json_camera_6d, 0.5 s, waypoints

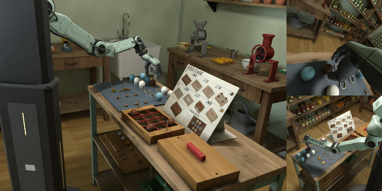R 68 -138 1926, -3 93 37, 97 11 -21, 46, tips 19 24 149, 31 88 150, 8 89 150, -13 48 80. Base. Camera 674, 4 -93 -37
{"arm": {"position": [0.068, -0.138, 1.926], "rotation": [0.234, -0.349, 0.907, 0.972, 0.115, -0.206], "gripper": 0.046, "thumb": [0.019, 0.024, 0.149], "index": [0.031, 0.088, 0.150], "middle": [0.008, 0.089, 0.150], "ring": [-0.013, 0.048, 0.080]}, "base": [0.000, 0.000, 0.000]}

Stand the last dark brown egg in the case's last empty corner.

{"arm": {"position": [0.067, -0.119, 1.934], "rotation": [0.234, -0.353, 0.906, 0.972, 0.114, -0.206], "gripper": 0.044, "thumb": [0.019, 0.027, 0.148], "index": [0.030, 0.088, 0.150], "middle": [0.008, 0.086, 0.150], "ring": [-0.013, 0.048, 0.079]}, "base": [0.000, 0.000, 0.000]}
